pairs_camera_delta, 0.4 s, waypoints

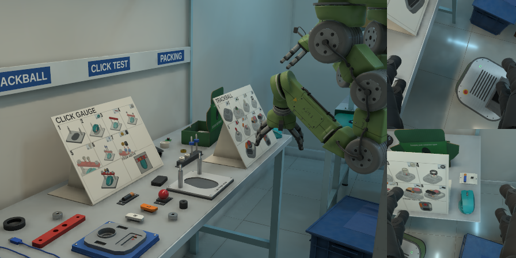R 430 -303 1906, -63 66 42, 36 -23 90, 126, tips 18 -71 147, 18 72 147, -18 72 147, -18 -72 147. L 295 41 1445, 8 68 73, 98 9 -19, 126, tips 18 74 147, 18 -74 147, -18 -74 147, -18 74 147. Base. Camera 562, 1 -97 -25

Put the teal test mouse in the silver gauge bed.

R: position x=-28 y=+62 z=+67 rotation rx=+0.0 ry=+0.0 rz=+0.4 grip=-31 thumb thumb_x=+0 thumb_y=+15 thumb_z=+0 index index_x=+0 index_y=-20 index_z=+0 middle middle_x=+0 middle_y=-20 middle_z=+0 ring ring_x=+0 ring_y=+20 ring_z=+0 | L: position x=+0 y=+0 z=+1 | base forward=+0 left=+0 turn_left=+0.0
